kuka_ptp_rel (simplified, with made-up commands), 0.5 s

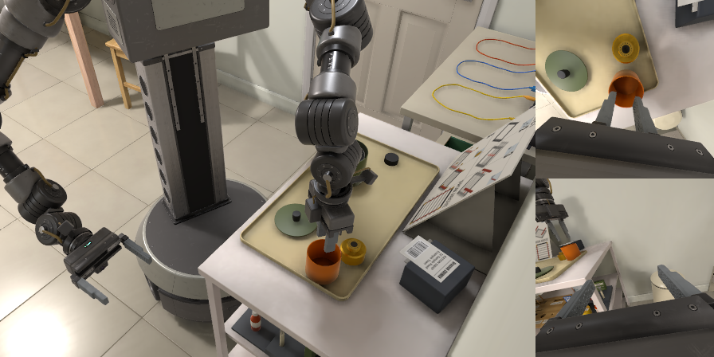R joints -12 48 -38 92 25 22 -139, 449 -351 724, 90 43 -8, 43 -90 0, 110. L joints 86 -12 -116 38 -71 18 41, 622 24 807, -1 0 -100, 97 -22 -1, 30. Torso joints 709. Base. Camera 1094 -374 1545, -63 36 -69, 49 87 0

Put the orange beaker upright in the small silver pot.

R: PTP_REL {A1 0.03, A2 -0.02, A3 0.02, A4 -0.17, A5 -0.02, A6 0.14, A7 0.11}
L: PTP_REL {A1 -1.25, A2 -1.45, A3 -1.51, A4 -3.19, A5 0.72, A6 1.02, A7 -0.45}
